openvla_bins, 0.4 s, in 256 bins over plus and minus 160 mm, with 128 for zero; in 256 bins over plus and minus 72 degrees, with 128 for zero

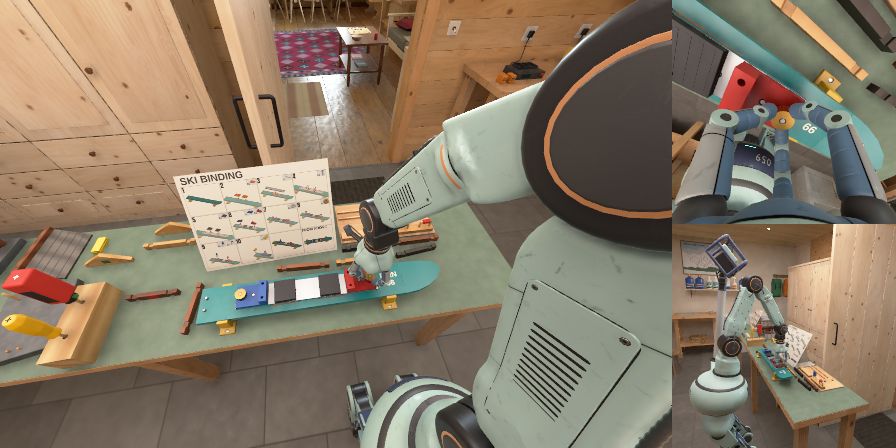R 91 138 638, 0 63 78, 98 -17 13, 20, tips 0 -17 145, 13 7 145, -20 8 147. Base. Head -9 52. Camera 678, 0 -62 -78

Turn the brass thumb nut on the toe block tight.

129 128 125 128 129 130 43 127 109 137 155 129 142 106 150 146 128 128 128 128 128
